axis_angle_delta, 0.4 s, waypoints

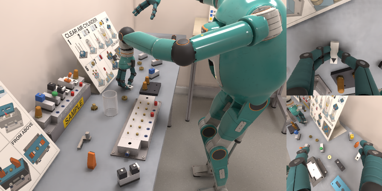R 459 -362 1072, 58 49 -65, 64 -77 0, 126, tips 0 -75 146, 12 74 147, -12 74 147. L 554 111 868, 4 3 -100, -65 -76 -5, 14, tips 0 16 145, 12 -16 146, -12 -16 146. Base. Camera 512 1128 1438, -3 -85 -53, -100 3 0

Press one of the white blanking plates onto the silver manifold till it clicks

right position: 0.0 0.0 0.0; thumb: 0.0 0.0 0.0; index: 0.0 0.0 0.0; middle: 0.0 0.0 0.0
left position: 0.0 0.2 1.6; gripper: 0.1; thumb: 0.0 -2.3 -1.2; index: 0.0 1.8 -0.8; middle: 0.0 1.8 -0.8
